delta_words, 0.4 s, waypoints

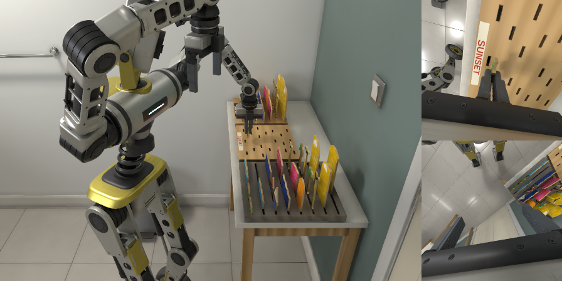R -16 369 874, 0 100 0, 48 0 88, 110. L 156 843 1404, 0 100 0, 100 0 0, 5. Base. Camera 927, -1 54 84, 100 1 0

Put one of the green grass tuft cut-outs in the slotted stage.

R right 0 L left 7 down 6 away 84 tipaway 0 close 5 B500500500
